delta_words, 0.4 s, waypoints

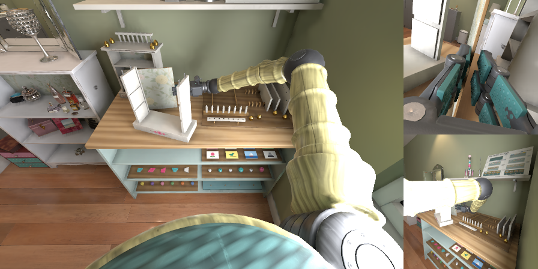R -149 495 815, -99 2 -15, -15 0 99, 13. Base. Camera 615, 0 73 69, 100 0 0

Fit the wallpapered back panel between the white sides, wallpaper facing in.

R left 31 up 59 near 7 tipaway 4 tipright 24 B500500500
